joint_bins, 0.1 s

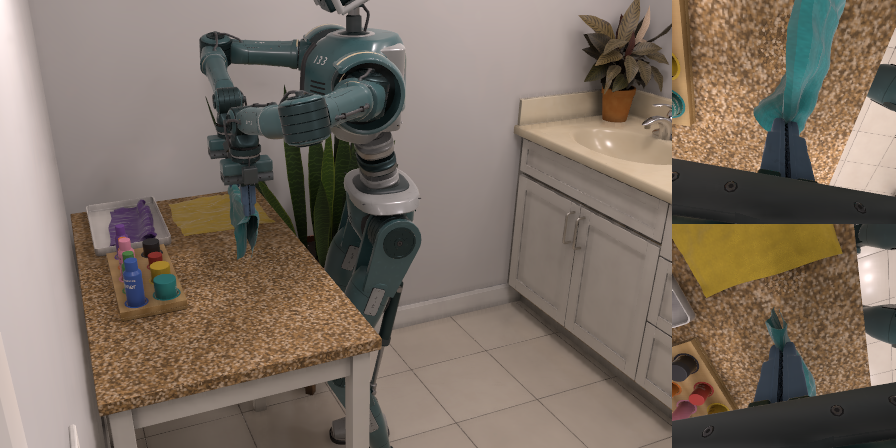R joints 95 11 -103 108 -89 77 0, 342 24 166, 0 0 -100, -99 -12 0, 2. L joints 101 60 -112 135 84 -78 -7, 318 214 165, 0 1 -100, -99 -14 -1, 2. Torso joints 463. Base. Camera 390 1714 785, -16 -90 -40, -98 18 -1

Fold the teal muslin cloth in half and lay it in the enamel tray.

128 128 128 128 128 128 128 0 128 128 128 128 128 128 128 0 128 128 128 128
